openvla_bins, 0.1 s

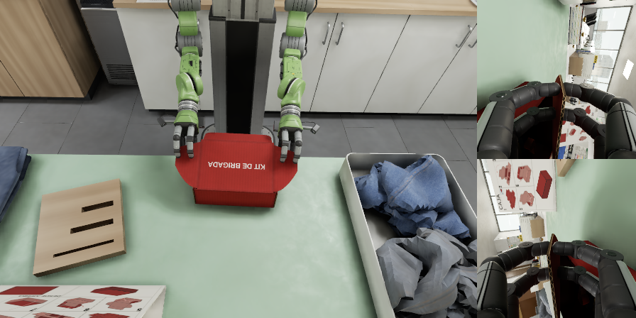R -155 2 858, 0 94 -33, -2 33 94, 0, tips 18 -12 131, 18 3 129, -18 7 130, -18 -8 131. L 144 16 857, -10 94 -33, 1 -33 -94, 0, tips 18 12 131, 18 -3 129, -18 -7 131, -18 8 131. Base. Camera 1590, 3 -62 -78

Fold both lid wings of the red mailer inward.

128 127 122 147 127 123 1 128 129 127 128 128 128 128 128 128 128 128 128 128 127 122 147 129 134 1 128 128 128 128 128 128 128 128 128 128 128 128 128 128 128
